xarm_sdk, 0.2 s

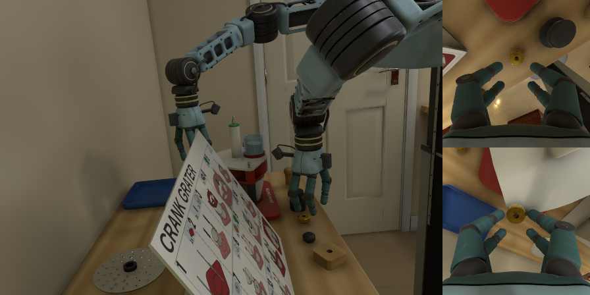R 574 -55 154, 0 0 -100, -51 86 0, 35, tips 18 -26 131, 19 26 131, -19 26 131, -19 -26 131. L 304 86 55, -1 0 -100, -63 -78 0, 42, tips 18 29 131, 19 -29 131, -19 -29 131, -19 29 131. Base. Camera 485 810 414, 2 -96 -27, -99 1 -10
right.set_servo_cartesian([574.0, -55.3, 154.2, 179.8, -0.1, -149.5])
right.set_gripper_position(268)
right.move_thumb(18.5, -25.7, 130.8)
right.move_index(18.6, 25.7, 130.8)
right.move_middle(-18.6, 25.6, 131.0)
right.move_ring(-18.6, -25.8, 131.2)
left.set_servo_cartesian([304.5, 86.1, 55.3, 180.0, 0.5, -39.1])
left.set_gripper_position(321)
left.move_thumb(18.2, 29.4, 131.0)
left.move_index(18.6, -29.0, 131.1)
left.move_middle(-18.6, -28.8, 130.6)
left.move_ring(-18.6, 28.7, 130.7)
base.move(0.0, 0.0, 0.0)

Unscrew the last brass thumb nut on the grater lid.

right.set_servo_cartesian([576.3, -66.7, 154.3, 179.8, -0.2, -188.5])
right.move_thumb(18.2, -26.3, 130.8)
right.move_index(18.6, 26.2, 130.2)
right.move_middle(-18.6, 25.3, 131.0)
right.move_ring(-18.6, -25.7, 131.3)
left.move_thumb(18.2, 29.3, 131.0)
left.move_index(18.6, -28.8, 131.2)
left.move_middle(-18.6, -28.9, 130.6)
left.move_ring(-18.6, 28.3, 130.8)
base.move(0.0, 0.1, 0.0)
